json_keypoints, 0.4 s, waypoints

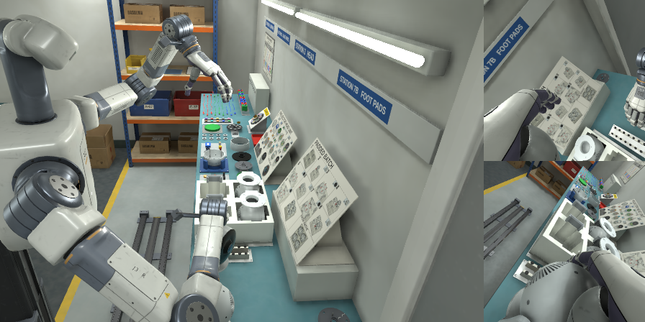R 447 -2 197, 2 5 -100, 34 94 6, 96, tips 16 -19 120, 21 112 121, 4 114 121, -12 111 119, -28 104 102. L 491 193 602, 0 0 -100, -71 71 0, 96, tips 15 21 118, 21 -115 119, 4 -115 120, -12 -115 116, -28 -113 96. Base. Camera 204 -817 929, 34 82 -47, 93 -36 4
{"right": {"points": [443.9, -7.8, 316.7, 427.0, -56.2, 193.7, 466.5, 52.7, 200.1], "thumb": [16.0, -19.4, 119.5], "index": [21.4, 111.9, 120.8], "middle": [3.9, 113.8, 121.4], "ring": [-12.2, 111.4, 118.6], "little": [-28.3, 103.9, 102.4]}, "left": {"points": [491.0, 192.9, 722.0, 449.7, 233.8, 602.0, 531.9, 151.9, 601.9], "thumb": [14.9, 21.0, 118.2], "index": [20.8, -114.9, 118.5], "middle": [4.4, -115.3, 119.9], "ring": [-12.1, -115.4, 116.3], "little": [-27.8, -112.5, 96.3]}, "base": [0.0, 0.0, 0.000]}

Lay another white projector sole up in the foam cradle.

{"right": {"points": [444.0, -7.3, 379.3, 426.8, -55.8, 256.3, 466.3, 53.1, 262.6], "thumb": [12.9, 0.4, 123.5], "index": [20.9, 97.7, 124.8], "middle": [4.4, 104.9, 123.2], "ring": [-11.8, 109.6, 119.1]}, "left": {"points": [490.9, 192.8, 721.9, 449.5, 233.7, 602.0, 531.8, 151.9, 601.8], "thumb": [15.5, 21.4, 118.0], "index": [20.8, -114.8, 118.6], "ring": [-12.0, -115.4, 116.3], "little": [-27.8, -112.7, 96.7]}, "base": [0.0, 0.1, 0.000]}
